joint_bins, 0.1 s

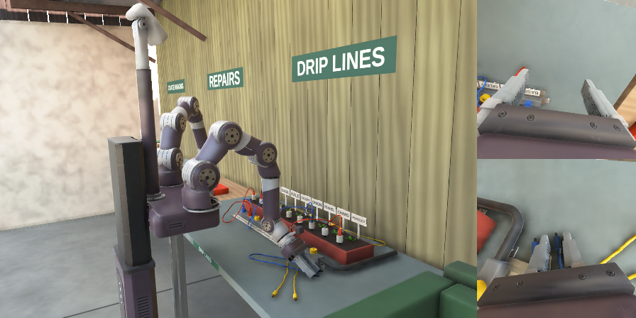R joints -1 38 69 73 -115 49 -1, 408 -338 18, 32 -69 -65, -90 -43 1, 25. L joints 43 21 32 100 0 27 -43, 323 433 155, 0 0 -100, 0 100 0, 94. Torso joints 785. Base. Camera -346 -1278 636, 44 88 -17, 89 -46 -4

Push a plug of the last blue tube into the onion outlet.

128 128 128 128 128 128 128 68 128 128 128 128 128 128 128 255 128 128 128 128
